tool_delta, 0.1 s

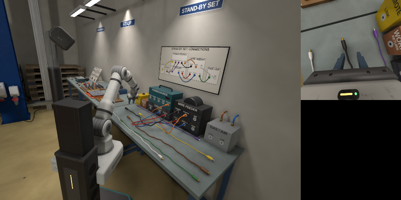R -173 513 1430, -20 89 42, 88 -3 48, 37. Base. Camera 616, 2 31 95, 100 -7 0

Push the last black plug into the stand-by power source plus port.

R527482537506500490500 B500500500
